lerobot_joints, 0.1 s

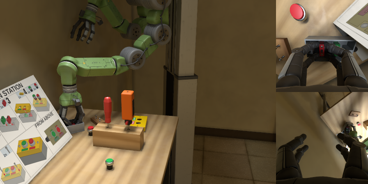R joints -31 -36 93 84 117 148 30, 427 2 354, 42 21 -88, -49 87 -3, 84, tips 18 -50 147, 18 50 147, -18 50 147, -18 -50 147. L joints 19 -5 46 54 39 -117 -140, 490 344 33, 1 1 -100, 94 34 1, 8, tips 18 11 146, 18 -13 145, -18 -12 146, -18 12 146. Torso joints 824. Base. Camera 452 1602 579, -19 -93 -31, -98 20 0
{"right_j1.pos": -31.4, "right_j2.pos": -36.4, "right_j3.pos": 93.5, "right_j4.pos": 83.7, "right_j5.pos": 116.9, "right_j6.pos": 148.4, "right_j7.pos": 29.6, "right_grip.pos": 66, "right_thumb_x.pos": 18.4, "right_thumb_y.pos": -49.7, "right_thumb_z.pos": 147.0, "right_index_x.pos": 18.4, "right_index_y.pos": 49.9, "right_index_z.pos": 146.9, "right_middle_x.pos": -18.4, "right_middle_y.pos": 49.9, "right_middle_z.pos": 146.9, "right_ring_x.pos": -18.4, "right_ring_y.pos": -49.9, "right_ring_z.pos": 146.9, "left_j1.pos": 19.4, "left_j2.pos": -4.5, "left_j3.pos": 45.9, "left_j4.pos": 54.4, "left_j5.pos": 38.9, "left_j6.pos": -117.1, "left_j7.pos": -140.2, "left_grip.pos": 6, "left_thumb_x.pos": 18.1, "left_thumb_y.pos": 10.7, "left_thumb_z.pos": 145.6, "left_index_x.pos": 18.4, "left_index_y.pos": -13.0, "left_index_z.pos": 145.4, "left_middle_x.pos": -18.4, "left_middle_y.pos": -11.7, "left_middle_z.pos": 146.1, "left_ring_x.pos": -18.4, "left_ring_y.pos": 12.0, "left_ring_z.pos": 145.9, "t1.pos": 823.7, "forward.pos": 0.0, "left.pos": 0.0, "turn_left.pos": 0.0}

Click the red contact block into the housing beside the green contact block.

{"right_j1.pos": -31.4, "right_j2.pos": -36.2, "right_j3.pos": 93.5, "right_j4.pos": 83.4, "right_j5.pos": 116.9, "right_j6.pos": 148.4, "right_j7.pos": 29.6, "right_grip.pos": 66, "right_thumb_x.pos": 18.4, "right_thumb_y.pos": -49.5, "right_thumb_z.pos": 147.0, "right_index_x.pos": 18.4, "right_index_y.pos": 50.4, "right_index_z.pos": 147.0, "right_middle_x.pos": -18.4, "right_middle_y.pos": 50.4, "right_middle_z.pos": 147.0, "right_ring_x.pos": -18.4, "right_ring_y.pos": -50.4, "right_ring_z.pos": 147.0, "left_j1.pos": 19.2, "left_j2.pos": -3.8, "left_j3.pos": 44.8, "left_j4.pos": 53.5, "left_j5.pos": 38.3, "left_j6.pos": -116.1, "left_j7.pos": -140.0, "left_grip.pos": 0, "left_thumb_x.pos": 18.1, "left_thumb_y.pos": -23.3, "left_thumb_z.pos": 121.6, "left_index_x.pos": 18.4, "left_index_y.pos": 34.0, "left_index_z.pos": 107.4, "left_middle_x.pos": -18.4, "left_middle_y.pos": 36.3, "left_middle_z.pos": 107.1, "left_ring_x.pos": -18.4, "left_ring_y.pos": -36.0, "left_ring_z.pos": 106.9, "t1.pos": 823.4, "forward.pos": 0.1, "left.pos": 0.0, "turn_left.pos": 0.0}
